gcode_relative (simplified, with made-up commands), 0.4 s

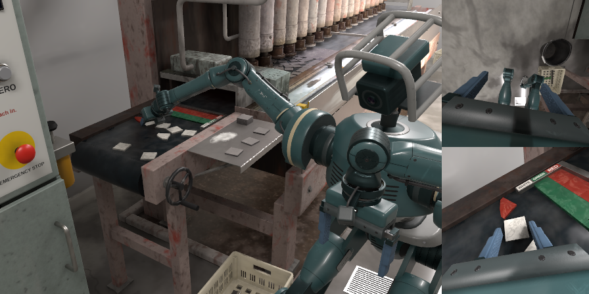R 151 -901 816, -13 -76 -64, -99 17 0, 57. L 395 132 930, 0 0 -100, 0 -100 0, 110. Base. Camera 955 395 1433, -61 -66 -44, -73 68 -2

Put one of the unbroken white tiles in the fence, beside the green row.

T1 G91 G1 X0.0 Y0.1 Z-0.5 A0.0 B0.0 C0.0 S41.7
